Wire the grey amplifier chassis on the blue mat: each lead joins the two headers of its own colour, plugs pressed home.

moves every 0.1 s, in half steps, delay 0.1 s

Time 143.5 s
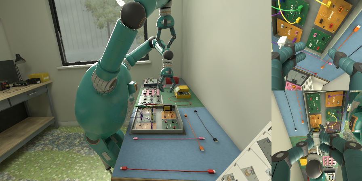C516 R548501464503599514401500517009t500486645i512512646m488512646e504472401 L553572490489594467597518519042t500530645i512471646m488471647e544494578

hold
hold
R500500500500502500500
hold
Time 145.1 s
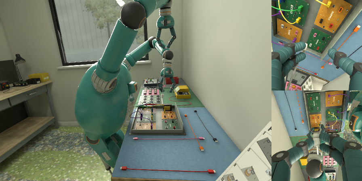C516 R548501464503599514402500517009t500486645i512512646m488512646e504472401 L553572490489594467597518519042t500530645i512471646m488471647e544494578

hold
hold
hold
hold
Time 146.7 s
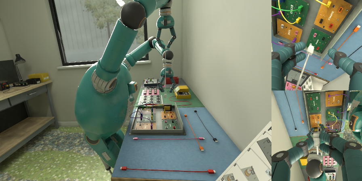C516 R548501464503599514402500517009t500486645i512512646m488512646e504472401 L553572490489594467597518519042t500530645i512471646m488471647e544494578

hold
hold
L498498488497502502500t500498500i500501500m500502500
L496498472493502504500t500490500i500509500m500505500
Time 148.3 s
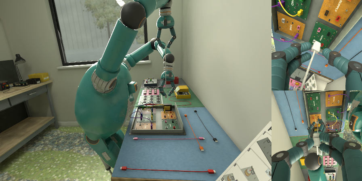C516 R548501464503599514402500517009t500486645i512512647m488512646e504472401 L551576483485592463596522515018t500518645i512483646m488483647e547497573

Lt500496500i500504500m500505500
Lt500496500i500504500m500505500
Lt500496500i500504500m500505500
Lt500501500i500499500m500505500
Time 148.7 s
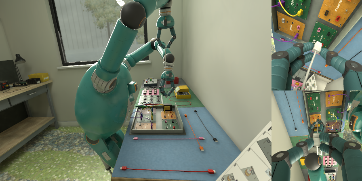C516 R548501464503599514402500517009t500486645i512512647m488512646e504472401 L551576483485592463596522515009t500514645i512487647m488488647e547497573

Li500499500m500505500
Lm500505500
Lt500495499i500504499m500502499
Lt500490497i500508497m500504497
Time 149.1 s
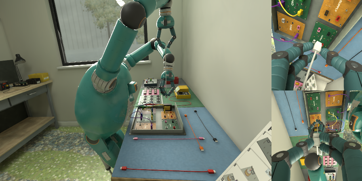C516 R548501464503599514402500517009t500486645i512512647m488512646e504472401 L551576483485592463596522515008t500515645i512486647m488494647e547497573

Lt500498500i500503500m500502500
Lt500499500i500503499m500502500
Lt500495498i500507497m500505499
Lt500490496i500510496m500508497
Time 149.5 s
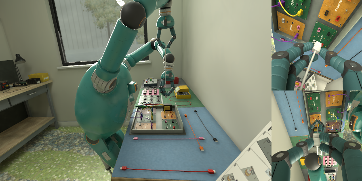C516 R548501464503599514402500517009t500486645i512512647m488512646e504472401 L551576483485592463596522515004t500513645i512486647m488496646e547497573

Lt500490495
Lt500490496i500511497m500505498
Li500511496
Li500512496
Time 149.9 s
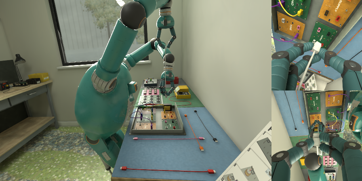C516 R548501464503599514402500517009t500486645i512512647m488512646e504472401 L551576483485592463596522515000t500511644i512487647m488502644e547497573

Li500511496
hold
R501502497 L499498503
R498518485507498501500 L501488511
R497538470515498498500 L503474521
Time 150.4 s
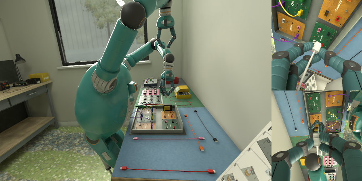C516 R548502464503599515401500517009t500486645i512512647m488512646e504472401 L551576483485592463596522516000t500511645i512487647m488502644e547497574

R496556456525500495500e486558411 L505462529501498502500
R497570451534500495500 L507452533
R499588450543498494500 L507444537504498502500
R497600458551496492500 L508434539504496502500
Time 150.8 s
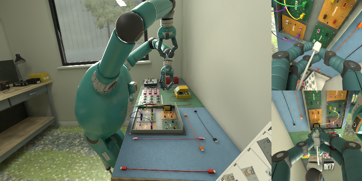C516 R547516455506593535401500516009t500486645i512513647m488512646e500484383 L553567490485592463596523517000t500511645i512487647m488502644e544496581

R500608475555496492500 L507422537502496503500e467476528
R502610495558496492500 L507414533505496504500
R506608515561496493500 L507408524505496504500
R508602530561498493500 L507408512505496504500
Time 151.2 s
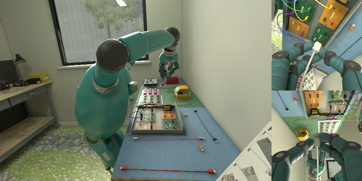C516 R547539452509570571401500513009t500486645i512513647m488512646e487504364 L554549498484592465595524521000t500511645i512487647m488502644e537491587

R509594541556498493500 L504412500505496504500
R511588547554498494500e535556494 L502418492503496505500
R513584555552498494500e557570500 L501424486502496503500e498488488
R514580561547498494500 L501432481504498502500e495472466
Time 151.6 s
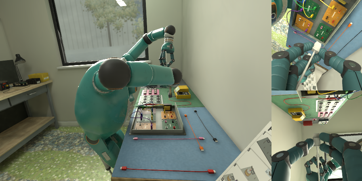C516 R548559462510535593401499511009t500486645i512513647m488512646e487517359 L555530498482592467593527524000t500511645i512487647m488502644e534486585

R511572560541500495500 L501440477504498502500e490466462
R510560554535500496500i500491496m500491496 L500444475
R508548546526500497500 L500456479501498502500
R506538538519500496500t500511496m500492497 L500466484
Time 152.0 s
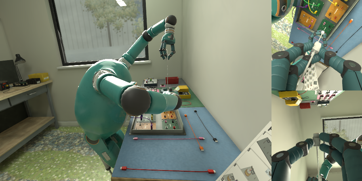C516 R551573475510507599400499510009t500486645i512512647m488512646e501539362 L554517493481593468593528526000t500511645i512487647m488502644e533480578

R504524523510502497500t500505498i500496499m500496499 L499478489
Rt500500499i500501500m500501500 L500490496
R498500501500500500500t500499499i500502500m500502500
Rt500498500i500503500m500503500
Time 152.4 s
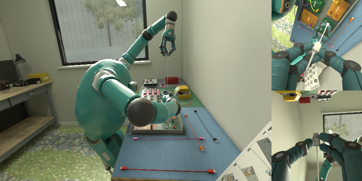C516 R551577479510500599401500510011t500485646i512513647m488513646e504551364 L554513491481593468592528527000t500511645i512487647m488502644e533479574

R500500500t500497500i500504500m500504500
Rt500491500i500509500m500509500
Rt500489500i500511500m500510500
Rm500509500
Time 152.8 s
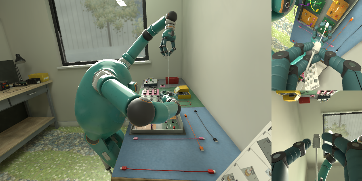C516 R551577479510500599401500510023t500479645i512519647m488519646e504551364 L554513491481593468592528526000t500511645i512487647m488502644e533479574

Rt500496500
hold
hold
R501500497
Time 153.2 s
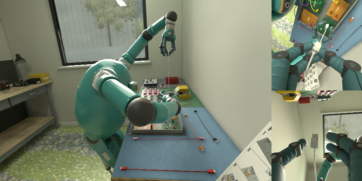C516 R551577479510500599401500510036t500473645i512526647m488526646e504551364 L554513491481593468592528526000t500511645i512487647m488502644e533479574

R500498496497500502500
R500496496489500504500
R500492496479500507500
R499490494472500511500
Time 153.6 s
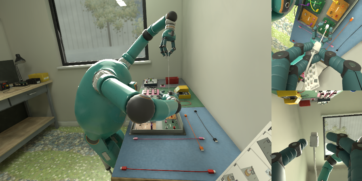C516 R551577478510506599401498510036t500473645i512526647m488526646e504547364 L554513491481593468592528526000t500511645i512487647m488502644e533479574

R498488492465500515500
R499488489460500518500e506398510
R500486488455502521500e507396521
R500486488452502525500e510394529
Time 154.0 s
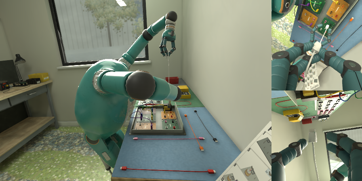C516 R551575476508534594401489512036t500473645i512526647m488526646e505528365 L554513491481593468592528526000t500511645i512487647m488502644e533479574

R501486490452502525500e515402538
R501488490454502524500
R503488489457502525500
R501490490463502523500
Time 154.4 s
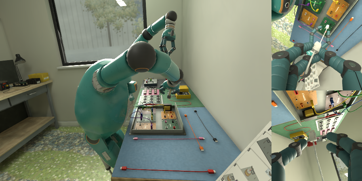C516 R551572472501564577405477520036t500473645i512526647m488526646e508507372 L554513491481593468592528526000t500511645i512487647m488502644e533478574

R502488492469502518500
R501490493476502514500
R501492493483500510500
hold
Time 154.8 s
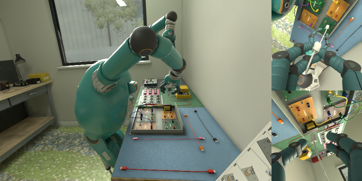C516 R551570470492579561408470527036t500473645i512526647m488526646e511495382 L554513491481593468592528526000t500511645i512487647m488502644e533478574

hold
hold
R506500515499488498500t500505500i500495500m500496500
R511502528495478496500
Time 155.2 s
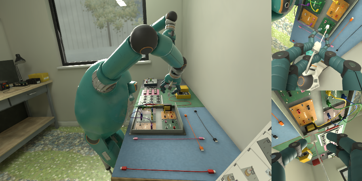C516 R552570470491580560408470526036t500473645i512526647m488526646e511494383 L554513491481593468592528526000t500511645i512487647m488502644e533478574

R517504534495474496500t500505500i500495500m500496500
R516506532497478495500t500504500i500496500m500496500
R509514525498486497500t500502499i500498499m500499500
R503520514t500506498i500495498m500496499
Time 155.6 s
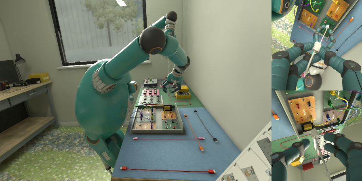C516 R555571477483582555404473511024t500479645i512520647m488521646e519495390 L555513491481593468592528526000t500511645i512487647m488502644e533478574

R499518507t500501500i500499500m500499500
R499512503t500505499i500496499m500496499
R501506502t500507498i500494499m500494499
Rt500498501i500501501m500500501
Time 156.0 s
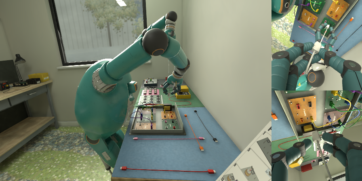C516 R555575478483582554404474510018t500483644i512517646m488519646e522497393 L554513491481593468592528526000t500511645i512487647m488502644e533478574

R500500500
Rt500500502i500499501m500499501
Ri500496500m500496500
Ri500495500m500495500
